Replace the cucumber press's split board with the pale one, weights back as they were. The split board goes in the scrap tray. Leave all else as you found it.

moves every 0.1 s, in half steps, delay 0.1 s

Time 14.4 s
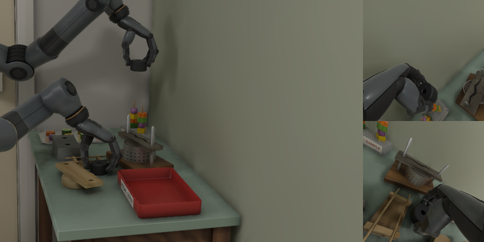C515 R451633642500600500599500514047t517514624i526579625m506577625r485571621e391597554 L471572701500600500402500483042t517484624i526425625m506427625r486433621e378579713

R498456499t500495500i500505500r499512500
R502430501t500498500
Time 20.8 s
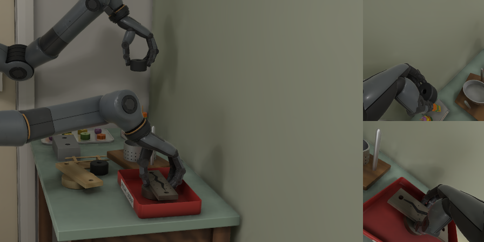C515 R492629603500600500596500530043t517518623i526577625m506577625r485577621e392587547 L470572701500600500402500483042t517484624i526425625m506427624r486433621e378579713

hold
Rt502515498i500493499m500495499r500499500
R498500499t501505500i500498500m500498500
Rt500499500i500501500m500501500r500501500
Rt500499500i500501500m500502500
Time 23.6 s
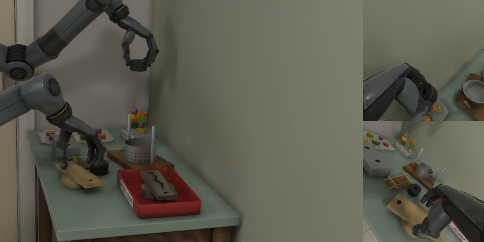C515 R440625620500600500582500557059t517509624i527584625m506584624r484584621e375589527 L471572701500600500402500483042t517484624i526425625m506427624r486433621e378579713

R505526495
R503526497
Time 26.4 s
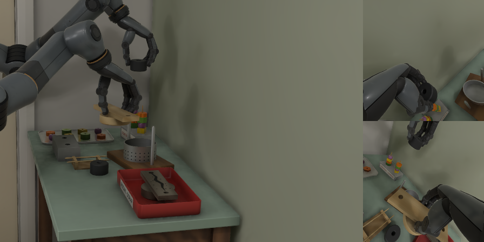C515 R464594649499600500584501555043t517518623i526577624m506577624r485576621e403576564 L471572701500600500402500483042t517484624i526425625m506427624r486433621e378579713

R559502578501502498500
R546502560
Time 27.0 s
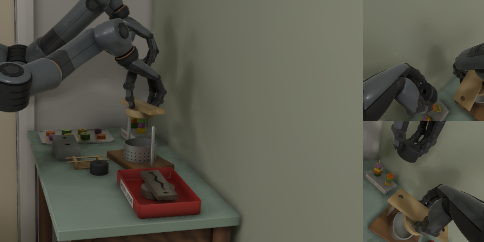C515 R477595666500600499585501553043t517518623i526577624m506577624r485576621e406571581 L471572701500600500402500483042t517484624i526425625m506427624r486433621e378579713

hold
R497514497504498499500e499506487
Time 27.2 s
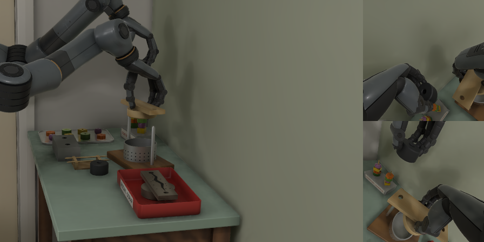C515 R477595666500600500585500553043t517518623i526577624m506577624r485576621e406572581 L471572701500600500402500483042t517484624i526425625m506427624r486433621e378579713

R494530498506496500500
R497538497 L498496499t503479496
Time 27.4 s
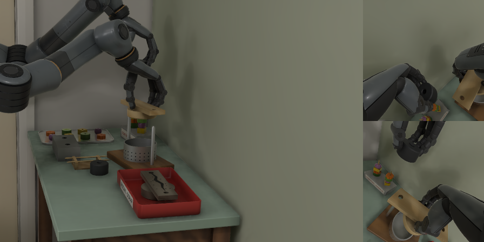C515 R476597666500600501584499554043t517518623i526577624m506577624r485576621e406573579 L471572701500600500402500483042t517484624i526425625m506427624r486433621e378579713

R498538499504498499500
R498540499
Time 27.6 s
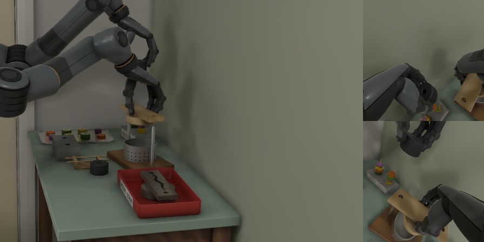C515 R476601665500600503584498555043t517518623i526577624m506577624r485576621e405576578 L471572701500600500402500483042t517484624i526425625m506427624r486433621e378579713

R496540499
R498540499
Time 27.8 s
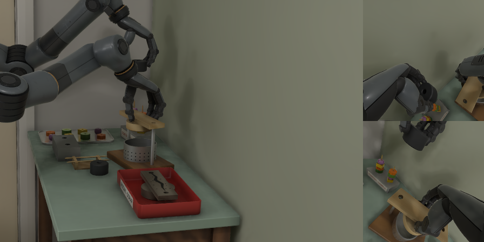C515 R476606666500600504583498555043t517518623i526577624m506577624r485576621e405578577 L471572701500600500402500483042t517484624i526425625m506427624r486433621e378579713

R498538499
R498540499
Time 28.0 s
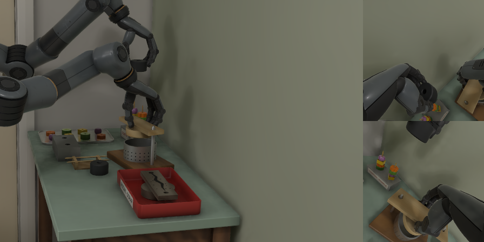C515 R476611666500600504583498555043t517518623i526577624m506577624r485576621e404580577 L471572701500600500402500483042t517484624i526425625m506427624r486433621e378579713

R498538499
R498532499
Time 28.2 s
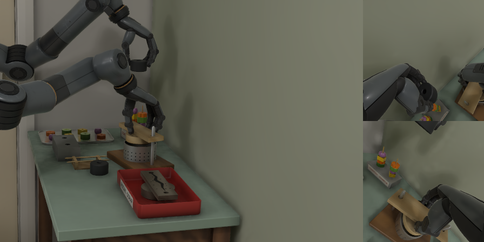C515 R476615666500600503583498555043t517518623i526577624m506577624r485576621e403582577 L471572701500600500402500483042t517484624i526425625m506427624r486433621e378579713

R498522499
R498512499
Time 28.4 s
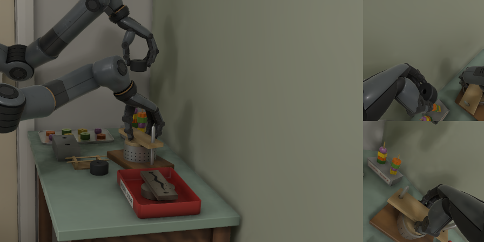C515 R476619666500600504583498555043t517518623i526577624m506577624r485576621e403583578 L471572701500600500402500483042t517484624i526425625m506427624r486433621e378579713

hold
hold
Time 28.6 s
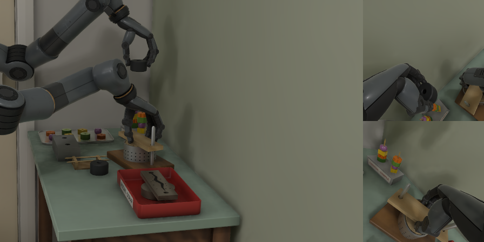C515 R476620666501600504583498555043t517518623i526577624m506577624r485576621e402584578 L471572701500600500402500483042t517484624i526425625m506427624r486433621e378579713

Rt501510499i500494500m500498500r500498500
R498498499t500499500i500499500m500499500r500499500
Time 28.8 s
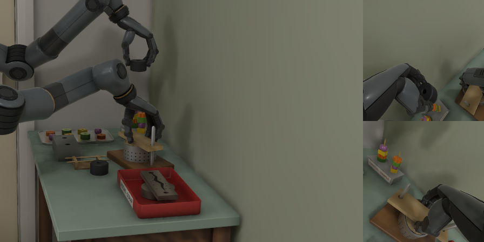C515 R476620666500600503583498555043t517518623i526577625m506577624r485577621e402584578 L471572701500600500402500483042t517484624i526425625m506427624r486433621e378579713

Ri500501500m500501500r500501500
Rt500499500i500502500m500502500r500502500
R498496499t500499500i500502500m500503500r500503500
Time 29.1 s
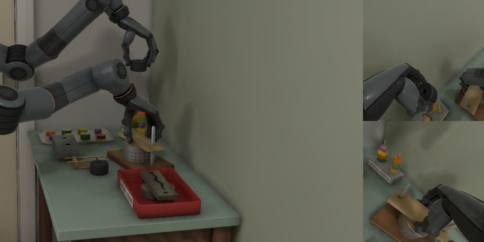C515 R476620666500600503583498555046t517516623i526578625m506578624r485577621e403584578 L471572701500600500402500483042t517484624i526425625m506427624r486433621e378579713

R498492499t500498500i500503500m500503500r500503500
R500476500t500493500i500505500m500505500r499506500
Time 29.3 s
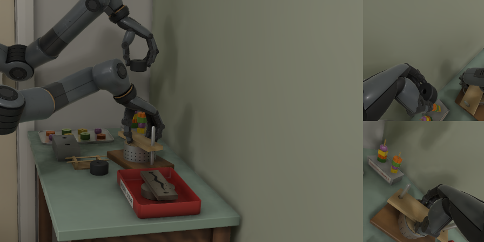C515 R476619666500600504583498555048t517515623i527580625m506580624r485579621e403583578 L471572701500600500402500483042t517484624i526425625m506427624r486433621e378579713

R501460498t500494500
R501436498e513470499
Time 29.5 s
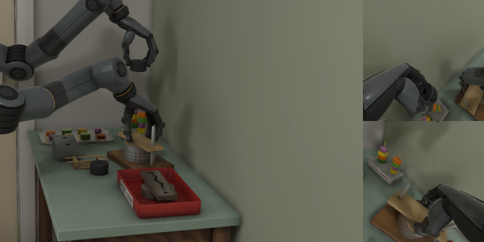C515 R476616666500600504583498555055t517512623i527583625m506583624r484582621e403582577 L471572701500600500402500483042t517484624i526425625m506427624r486433621e378579713

R497416497500502500500e515460498
R481418485498508501500
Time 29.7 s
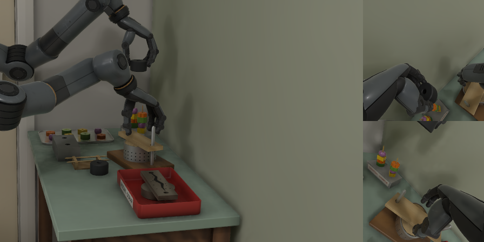C515 R476609666501600504584498555058t517509623i527584625m506584624r484584621e405578577 L471572701500600500402500483042t517484624i526425625m506427624r486433621e378579713

R463436467498516501500
R447464450498526499500
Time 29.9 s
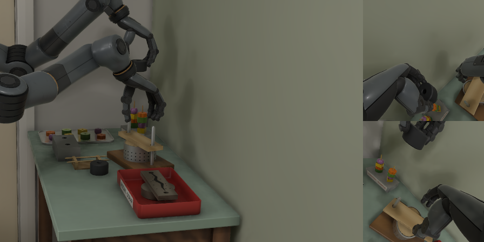C515 R474600663500600503586498552059t517509623i527584625m506584624r484584621e405576574 L471572701500600500402500483042t517484624i526425625m506427624r486433621e378579713

R438494439498532501500
R434516436498534501500
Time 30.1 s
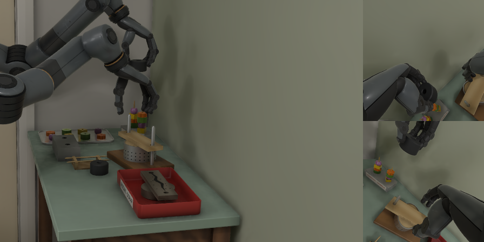C515 R468597658501600502591498542059t517509623i527584625m506584624r484584621e404578567 L471572701500600500402500483042t517484624i526425625m506427624r486433621e378579713

R434530438498532501500 L501496498
R443554449497526503500 L498496499
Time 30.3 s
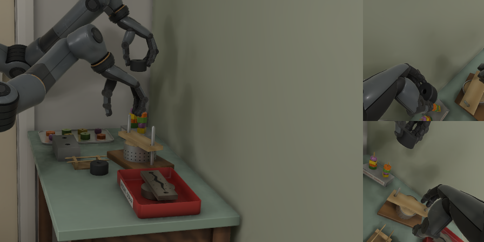C515 R461599651501600502595498530059t517509623i527584625m506584624r484584621e401582561 L471572701500600500402500483042t517484624i526425625m506427624r486433621e378579713

R456574463497520503500e473536464
R469586475498514501500e474534472
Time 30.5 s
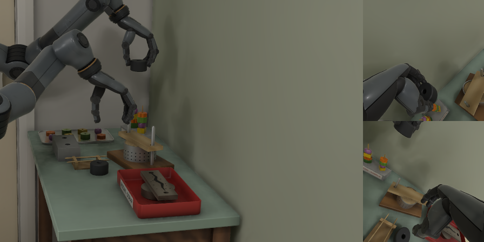C515 R455606645500600501598499521059t517509623i527584625m506584624r484584621e398586557 L470572701500600500402500483042t517484624i526425625m506427624r486433621e378579713

R480584482499510502500e476534481
R487568488499506502500e480526488
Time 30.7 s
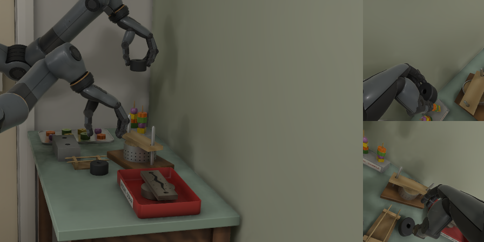C515 R452615643500600500599500517059t517509623i527584625m506584624r484584621e395590555 L470572701500600500402500483042t517484624i526425625m506427624r486433621e378579713

R489544493500504500500
R492522498
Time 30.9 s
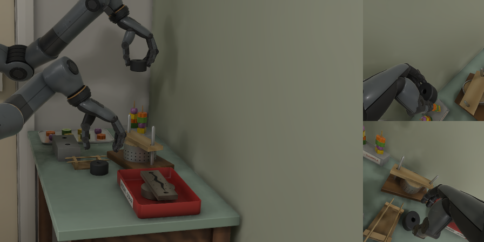C515 R451622642500600500599500514059t517509623i527584625m506584624r484584621e393592554 L471572701500600500402500483042t517484624i526425625m506427624r486433621e378579713

hold
hold
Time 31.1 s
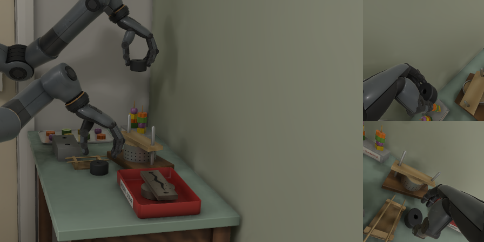C515 R451624642500600501599500514059t517509623i527584625m506584624r484584621e393592554 L470572701500600500402500483042t517484624i526425625m506427624r486433621e378579713

L500496500
hold
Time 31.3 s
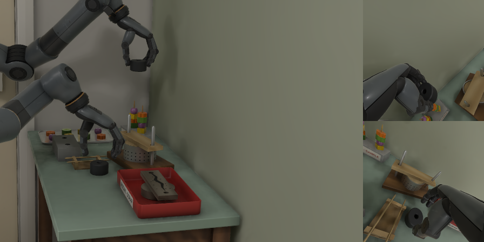C515 R451624642500600501599500514059t517509623i527584625m506584624r484584621e393592554 L471572701500600500402500483042t517484624i526425625m506427624r486433621e378579713

hold
hold
R499496498
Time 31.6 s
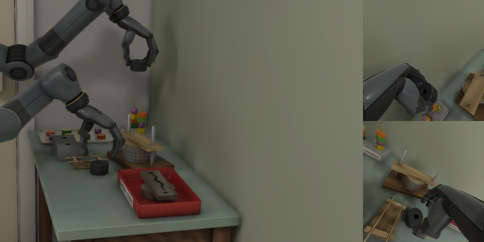C515 R451624642500600501599500514059t517509623i527584625m506584624r484584621e393592554 L471572701500600500402500483042t517484624i526425625m506427624r486433621e378579713

hold
hold
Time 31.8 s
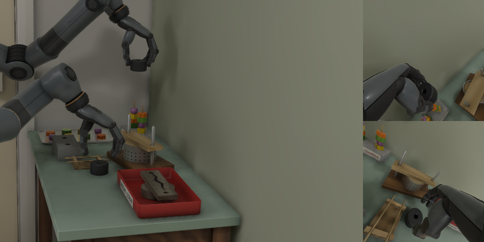C515 R451624642500600501599500514059t517509623i527584625m506584624r484584621e393592554 L471572701500600500402500483042t517484624i526425625m506427624r486433621e378579713

hold
R498512499
R498524499
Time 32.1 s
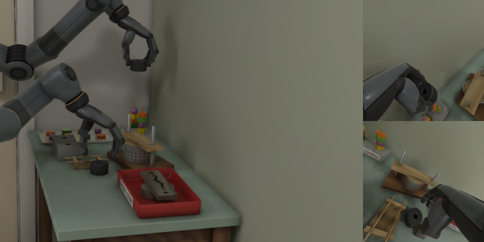C515 R451624642500600501599500514059t517509623i527584625m506584624r484584621e393593554 L471572701500600500402500483042t517484624i526425625m506427624r486433621e378579713

R500534500
R500538500
